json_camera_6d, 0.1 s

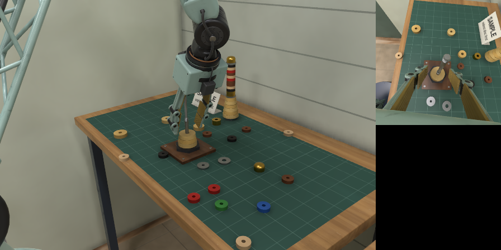R -2 -7 1070, -16 68 72, 87 -25 43, 74. Camera 1343, -4 -91 -42
{"arm": {"position": [-0.002, -0.007, 1.070], "rotation": [-0.468, -0.694, 0.547, 0.868, -0.246, 0.431], "gripper": 0.074}}

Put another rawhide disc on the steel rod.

{"arm": {"position": [-0.004, -0.049, 1.051], "rotation": [-0.469, -0.693, 0.547, 0.868, -0.246, 0.432], "gripper": 0.074}}
